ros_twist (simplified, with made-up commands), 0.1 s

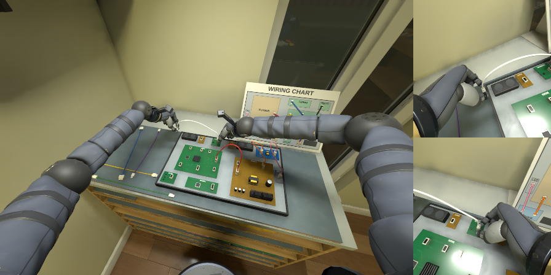R 651 -130 75, 7 49 -87, 93 -36 -13, 1, tips 15 36 125, 15 59 127, 7 44 66, -10 42 59, -21 41 53. L 725 77 93, -9 -31 -95, -95 31 -1, 1, tips 16 -36 124, 16 -59 125, 7 -45 62, -10 -43 56, -22 -42 51. Base. Camera 131 -9 625, 70 -8 -71, -11 -99 0

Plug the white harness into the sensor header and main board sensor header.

right_twist: {linear: {x: 0.001, y: 0.003, z: -0.018}, angular: {x: 0.00, y: 0.00, z: 0.00}}
right_gripper: {position: 0.000}
right_thumb: {thumb_x: 0.000, thumb_y: 0.000, thumb_z: 0.000}
right_index: {index_x: 0.008, index_y: -0.011, index_z: -0.006}
right_middle: {middle_x: 0.000, middle_y: 0.000, middle_z: 0.000}
right_ring: {ring_x: 0.000, ring_y: 0.000, ring_z: 0.000}
right_little: {little_x: 0.000, little_y: 0.000, little_z: 0.000}
left_twist: {linear: {x: 0.000, y: 0.000, z: 0.000}, angular: {x: 0.00, y: 0.00, z: 0.00}}
left_gripper: {position: 0.000}
left_thumb: {thumb_x: 0.000, thumb_y: 0.000, thumb_z: 0.000}
left_index: {index_x: 0.000, index_y: 0.000, index_z: 0.000}
left_middle: {middle_x: 0.000, middle_y: 0.000, middle_z: 0.000}
left_ring: {ring_x: 0.000, ring_y: 0.000, ring_z: 0.000}
left_little: {little_x: 0.000, little_y: 0.000, little_z: 0.000}
cmd_vel: {linear: {x: 0.000, y: 0.000}, angular: {z: 0.00}}
